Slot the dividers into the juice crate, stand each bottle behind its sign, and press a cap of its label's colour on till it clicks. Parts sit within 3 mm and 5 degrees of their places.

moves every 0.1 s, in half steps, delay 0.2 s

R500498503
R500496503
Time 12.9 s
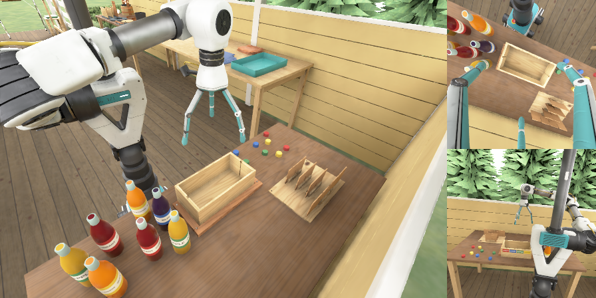C540 R494592381500600500582500557175t500404700i583548700m417548700e419534329

R499486504e505508496
R499474504e507504498
R498462506498500499500e510498500
R500450507e508486503
R499440504e505476506
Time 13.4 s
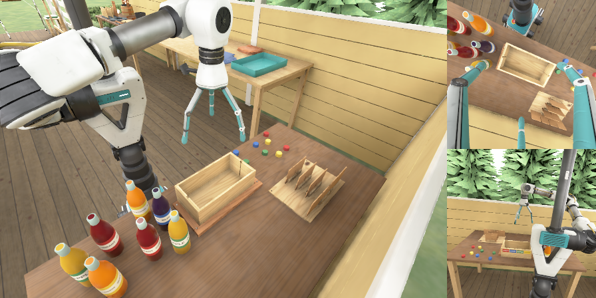C540 R493589381500600500582500557175t500404700i583548700m417548700e420534329

R502436504e506470509
R500436503e503466510
R500442503e501466508
R500452503e501468506
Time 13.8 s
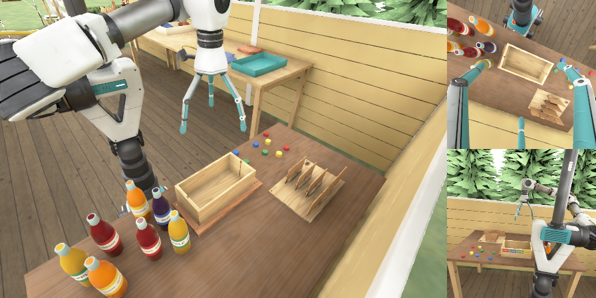C540 R493579381501600500582500557175t500404700i583548700m417548700e421530331

R502452501e501466506
R502452501e501466506
R500454503e502468504
R500452503e502466504
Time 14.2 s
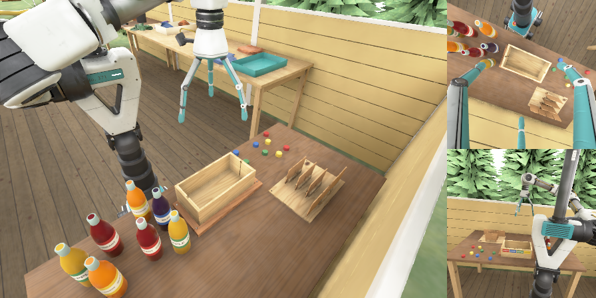C540 R493571381501600500582500557175t500404700i583548700m417548700e421524332

R500450503e502462504
R500446503e502460504
R500444503e502458504
R500448503e502460504
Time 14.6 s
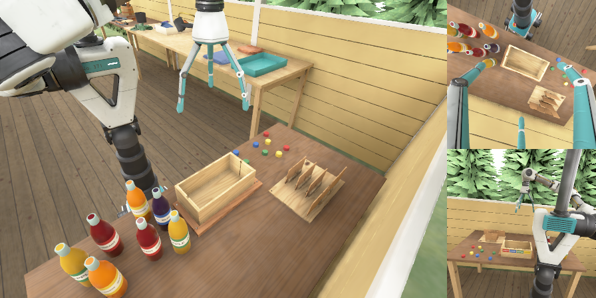C540 R493563381501600500582500557175t500404700i583548700m417548700e421517332

R500450503e503462502
R500450503e503462502
R502450504e505462504
R502450504e505464504
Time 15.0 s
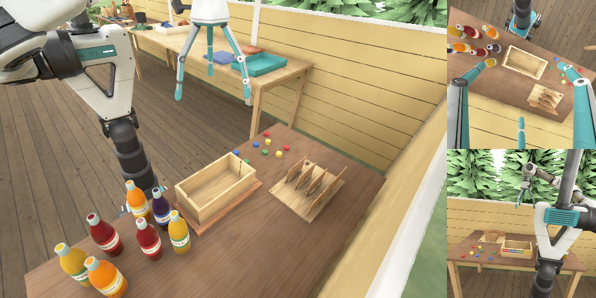C540 R493554381501600500582500557175t500404700i583548700m417548700e421511333

R502454504e504466501
R500450503e504464501
R500452503e504464501
R500452503e506466502
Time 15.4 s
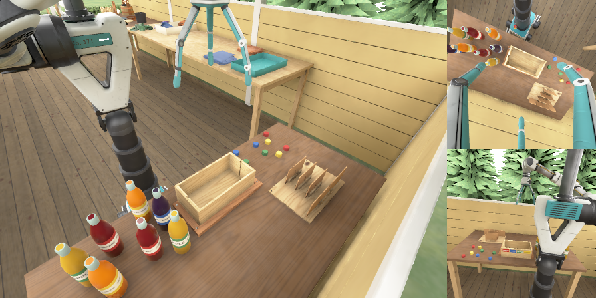C540 R494546381501600500582500557175t500404700i583548700m417548700e422504333

R500454503e507470500
R500462503502500501500e507474498
R500472503e507486498
Re507498498
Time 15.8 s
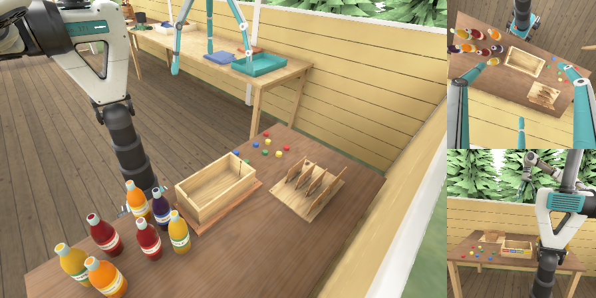C540 R494539381501600500582500557175t500404700i583548700m417548700e422499333

hold
hold
hold
hold
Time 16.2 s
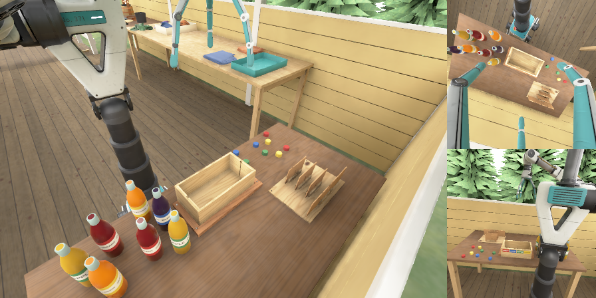C540 R494536381500600501582500557175t500404700i583548700m417548700e423499333

B500503500
B500510500
B500518500
B499527500
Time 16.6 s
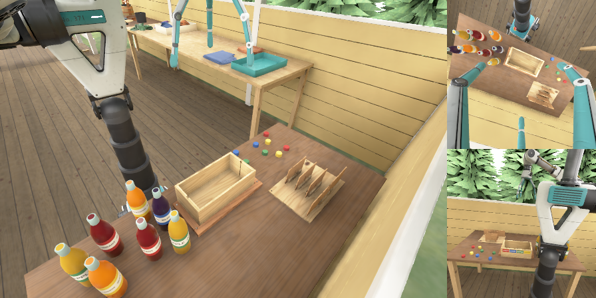C540 R494536381500600501582499557175t500404700i583548700m417548700e425499334

B499536500
B499544500
B499550500
B498555500
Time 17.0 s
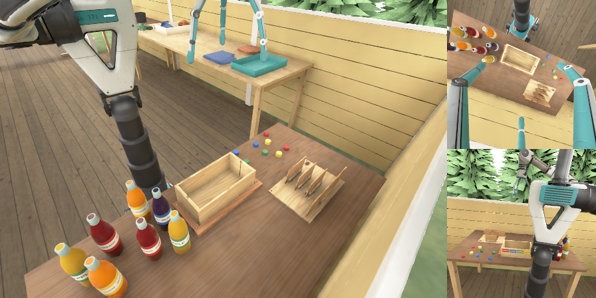C540 R506536390500600501582499557175t500404700i583548700m417548700e438498345

B498559500
B499563500
B499566499
B499568499
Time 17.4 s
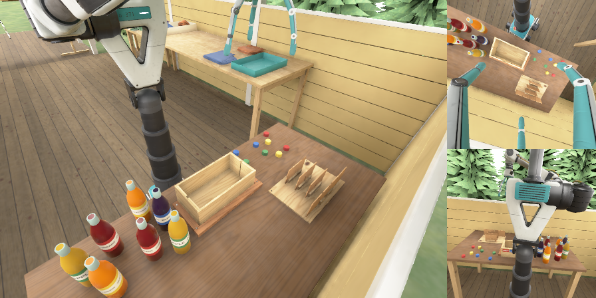C540 R528536406500600500582500557175t500404700i583548700m417548700e459498360

B498569500
B498569500
B498567500
B499564500
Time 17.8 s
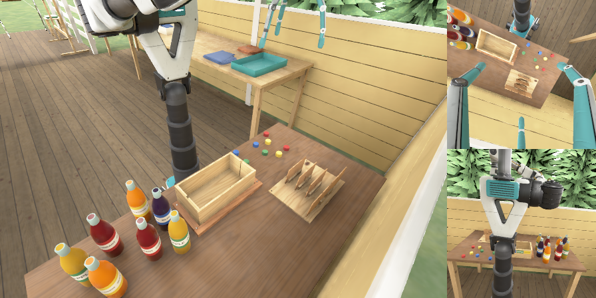C540 R553536424500600500582500557175t500404700i583548700m417548700e483499377

R497498500 B499560500
B499555500
B498550500
B499544500
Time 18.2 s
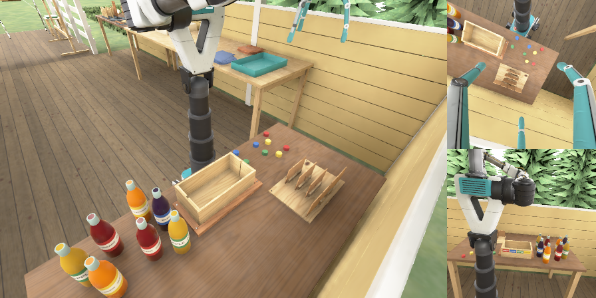C540 R575537440500600500582500557175t500404700i583548700m417548700e504499392

B499536500
B499528500
B499520500
B500511500
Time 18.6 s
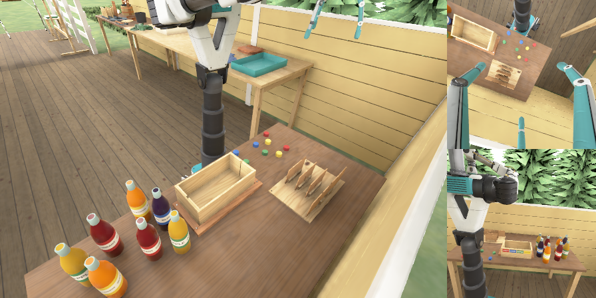C540 R589537450500600500582500557175t500404700i583548700m417548700e517499401

hold
hold
hold
hold
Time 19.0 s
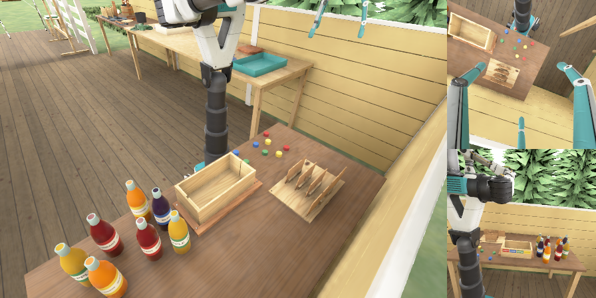C540 R590536451500600500582500557175t500404700i583548700m417548700e518499402

hold
hold
hold
hold
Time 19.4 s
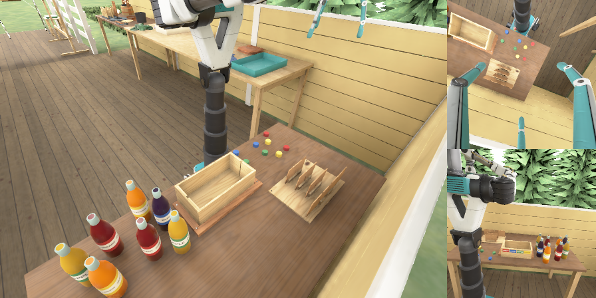C540 R590536451500600501582500557175t500404700i583548700m417548700e519499404

hold
R503518492t500501500i499499500m501499500e492500491
R507542478500496500500t500507500i494497500m506497500e481498481
R512572459500484500500t500512500i490494500m510494500e466488472
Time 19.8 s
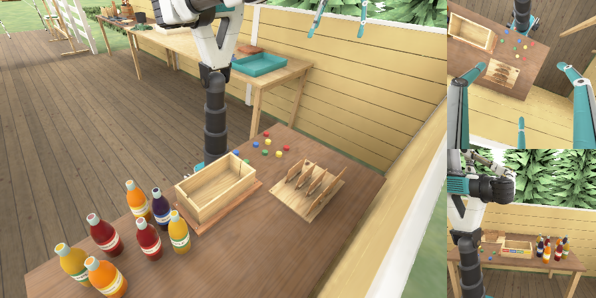C540 R590537451500600500582500557175t500404700i583548700m417548700e519499403

R515592446500472500500t500511500i490495500m510495500e462488470
R516604437500462500500t500511500i491495500m509495500e469512468
R517608436500456500500t500511500i491495500m509495500e479542467
R516606437498452499500t500511500i491494500m509494500
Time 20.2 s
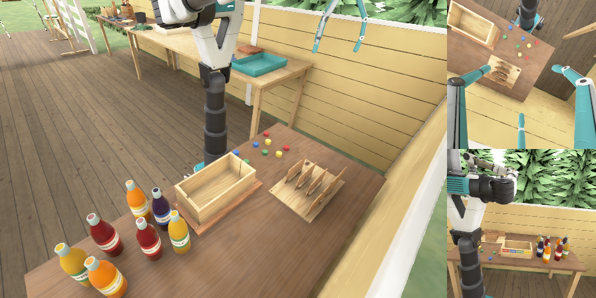C540 R592548444500600500576500565153t500417700i572542700m428542700e515497400

R515604442498452499500t500511500i491494500m509494500
R513598448498452499500t500511500i491494500m509494500
R514594451500452500500t500511500i490495500m510495500
R514590451500450500500t500511500i490495500m510495500
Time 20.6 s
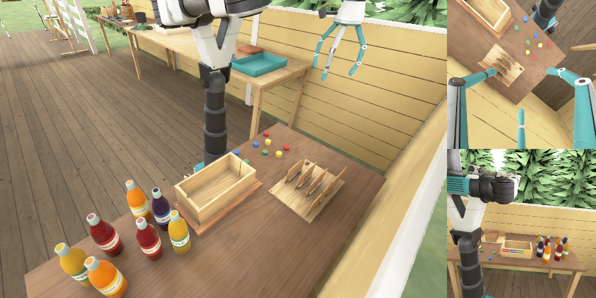C540 R595568432500600500553500585121t500434700i559533700m441533700e512508394

R514588451498450499500t500511500i490495500m510495500
R513586452498450499500t500511500i490494500m510494500e491546488
R513582455498452499500t500512500i490494500m510494500e492546491
R513580455498452499500t500512500i490494500m510494500e496546492
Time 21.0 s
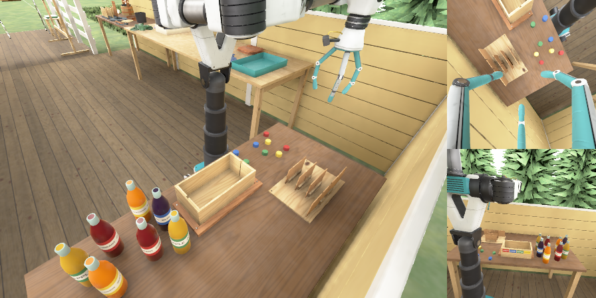C540 R597583423500600501527500596092t500449700i546527700m454527700e511518392

R513580455500452500500t500512500i490494500m510494500
R514578453498452499500t500512500i490494500m510494500
R513582452498450499500t500512500i489494500m511494500
R513582452498450499500t500513500i489494500m511494500
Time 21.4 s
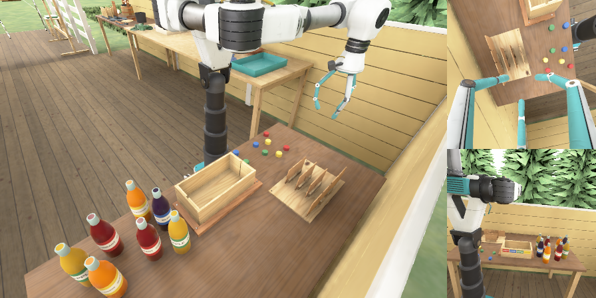C540 R599595416500600501504499600065t500463700i535520700m466520700e511523391

R514582451498450499500t500513500i489494500m511494500
R514584451500452500500t500506500i490494500m510494500
R515584449498452499500t500504500i495497500m505497500
R515588446498452499500t500504499i497498499m503498499
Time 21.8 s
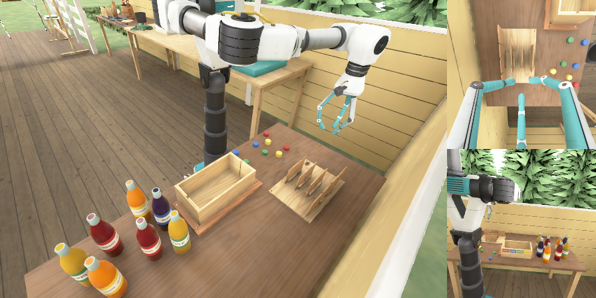C540 R602611407500600500472500596030t500480700i519511700m481511700e511533392

R517592443498450499500t500501500i499499500m501499500
R518600439498452499500
R518608434498454499500
R517612436498464499500
